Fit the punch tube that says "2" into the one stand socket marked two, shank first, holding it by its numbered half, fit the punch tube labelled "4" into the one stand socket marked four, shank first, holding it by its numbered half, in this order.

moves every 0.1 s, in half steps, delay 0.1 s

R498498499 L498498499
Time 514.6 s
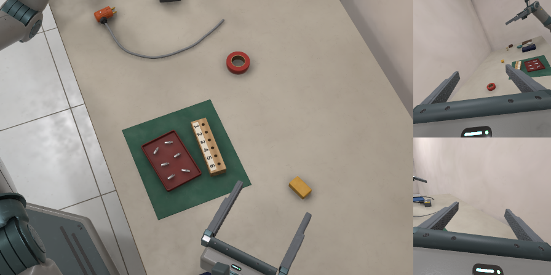C562 R533797376546507588589499454128e469862282 L470816539577507436437530428128e376869537

R498492499 L498492499
R498478499e502480501 L498480499e502480501
R496460499e502462501 L498460499e502462501
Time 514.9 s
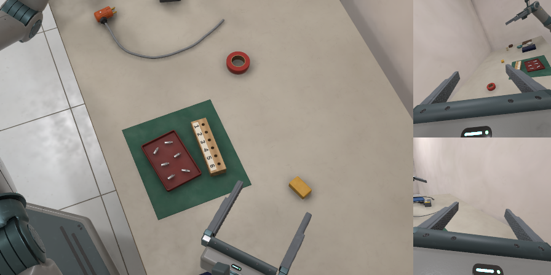C562 R533797376546507588589499454128e469862282 L470816539577507436437530428128e376869537

R496442499e503444499 L496442499e502446501
R496432499e505436498 L496432499e503438503
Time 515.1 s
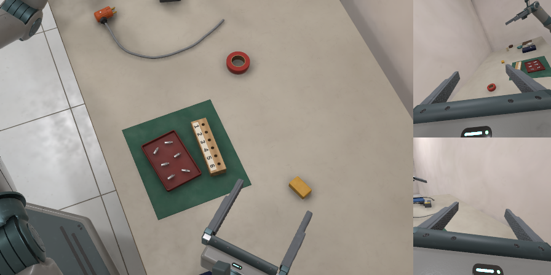C562 R533794376546507588589499454128e469859282 L470813539577507436437530428128e376866537

R498434499e505436498 L496434499e503440503
R497442501e503442499 L498442499e502444501
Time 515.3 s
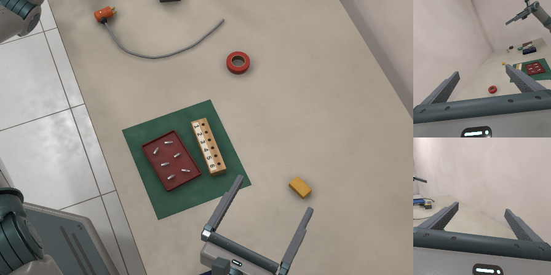C562 R533790376546507588589499454128e469854281 L470809539577507436437530428128e376861537

R497452501e499452502 L497452501e501450498
R498464499e494464504 L497464501e500460494
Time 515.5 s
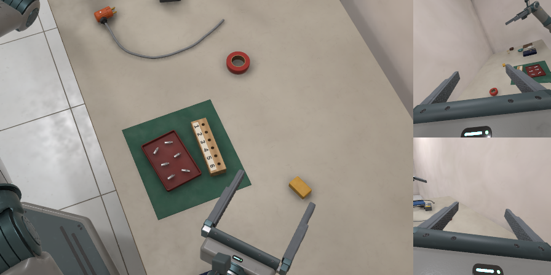C562 R533785376546507588589499454128e470849281 L469803539577507436437530428128e376857537

Le499476496
L498492499
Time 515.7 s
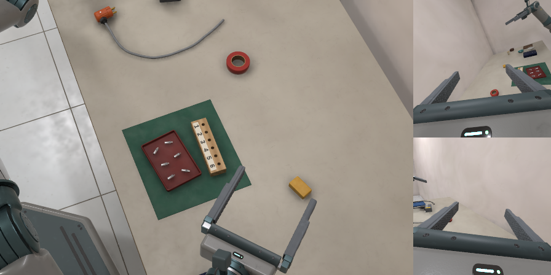C562 R533781376546507588589499454128e469845281 L470800539577507436437530428128e376853537

hold
hold
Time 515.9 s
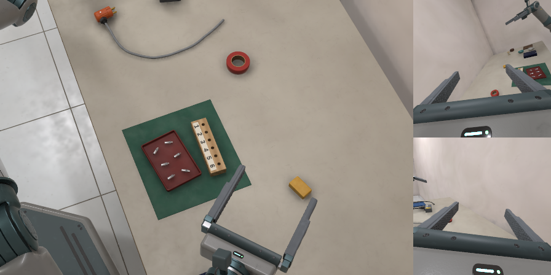C562 R533780376546507588589499454128e469845282 L469798539577507436437530428128e376852537

hold
R496496501
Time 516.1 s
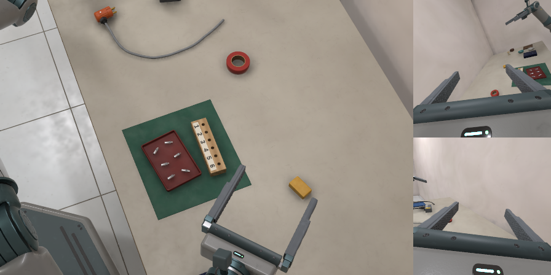C562 R533780376546507588589499454128e469845282 L470798539577507436437530428128e376852537

R497500501
R502520505494502504500
R510546512486504510500
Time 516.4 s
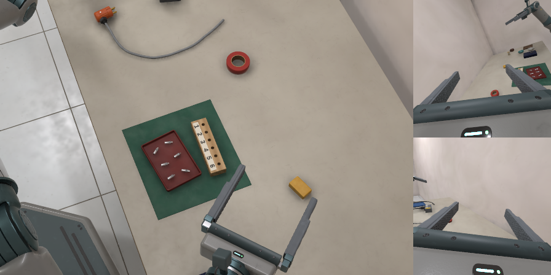C562 R533780376546507588589499454128e469845282 L470798539577507436437530428128e376852537

R515580523477508517500
R519604530468512523500
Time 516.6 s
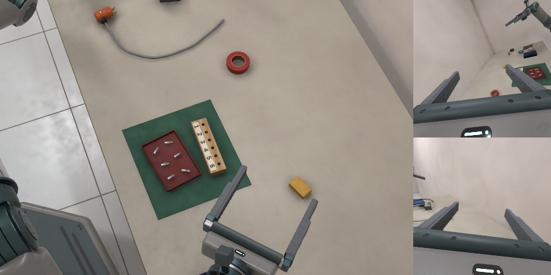C562 R534784377547512587588500452128e469844281 L470798539577507436437530428128e376852537

R517622534464514528500
R515628535462514529500
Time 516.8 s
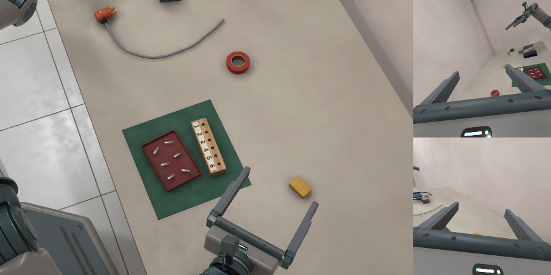C562 R536793380549523584586501449128e469842279 L470798539577507436437530428128e376852537

R507630539463514531500
R501628545464516529500
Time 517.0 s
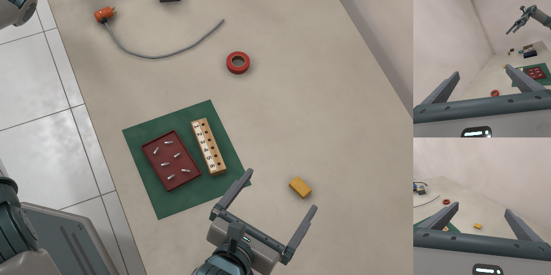C562 R537804383550536579584503446128e470837277 L470798539577507436437530428128e376852537

R492628552466516530500
R483624560468516531500e564486551
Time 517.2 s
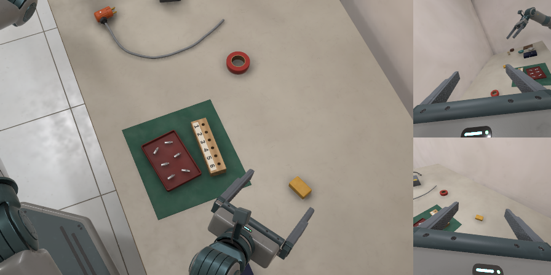C562 R538815387549548572581504442128e473833277 L470798539577507436437530428128e376852537

R474616567470516530500e574516584
R461606577473516528500
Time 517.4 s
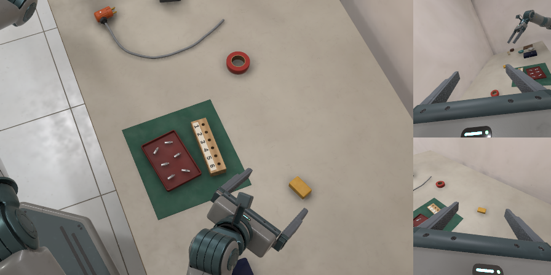C562 R536826392548559565578506437128e477830279 L470798539577507436437530428128e376852537

R449586588473518527500
R435568596477518523500
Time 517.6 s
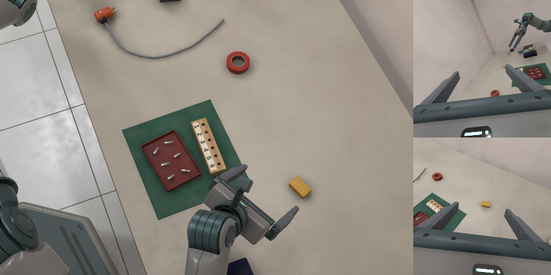C562 R534833397546566560575507434128e483833287 L470798539577507436437530428128e376852537

R426554599480518520500
R417548600481518518500e567522656
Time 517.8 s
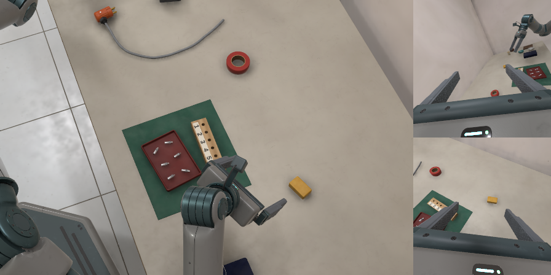C562 R528841407544574551570507429128e490837300 L470798539577507436437530428128e376852537

R410546595484516515500e562492635
R406546589487516512500e557472619
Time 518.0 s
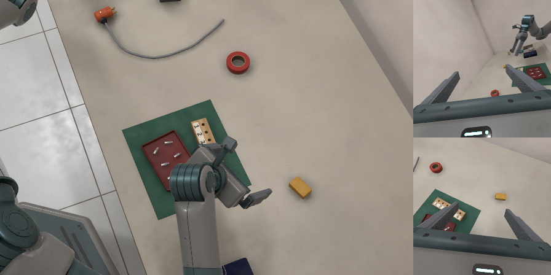C562 R522845415542579544566507425128e495840313 L470798539577507436437530428128e376852537

R400548581490516511500e551464612
R396548575490518509500e548462615
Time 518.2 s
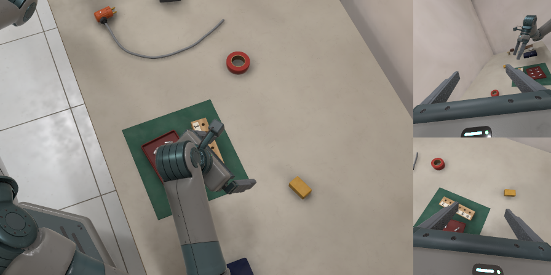C562 R514849423542582539562506421128e501838324 L469798540577507436437530428128e376851537

R394550568492518505500e539464621
R391554560492518504500e531464626
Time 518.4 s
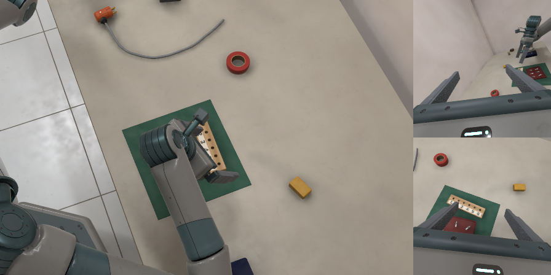C562 R505853429542584535557505418128e505835333 L469798539577507436437530428128e376852537

R390560551494520498500e520472633
R393564542496522494500e508482637
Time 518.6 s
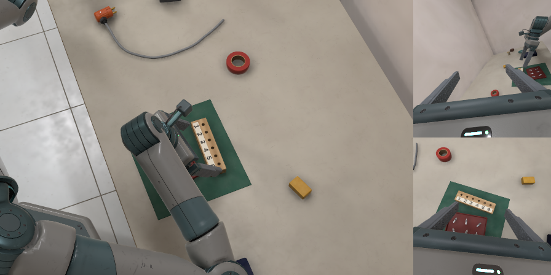C562 R499856433543585532554504416128e507832344 L469798540577507436437530428128e376852537

R411558527498520493500e501478620
R435546515498516493500e504468593
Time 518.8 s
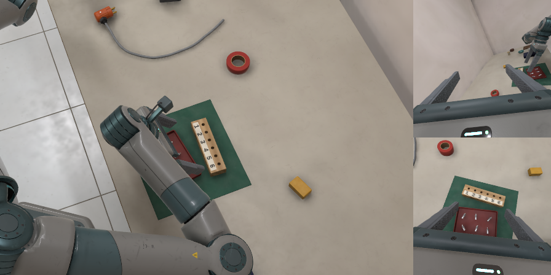C562 R488863438547584527547502412128e508831356 L469798540577507436437530428128e376851537

R463528503e503468556
R481512499499504497500e508476526
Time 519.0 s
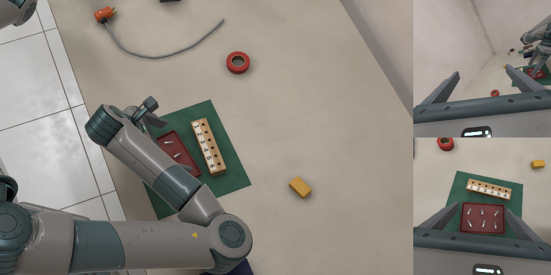C562 R483867439550583524543500410128e508829365 L469798540577507436437530428128e376852537

Re504490508
R499500497
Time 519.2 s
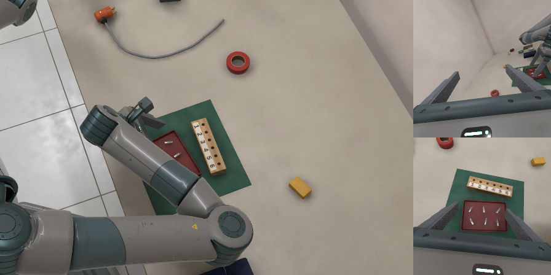C562 R481868440551583523542500409128e509826368 L469798540577507436437530428128e376852537

hold
hold
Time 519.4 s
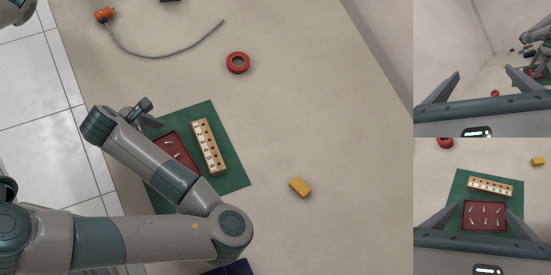C562 R481868439551583523542500409128e509826369 L469798540577507436437530428128e376852537

hold
R499498497
R498496495
hold
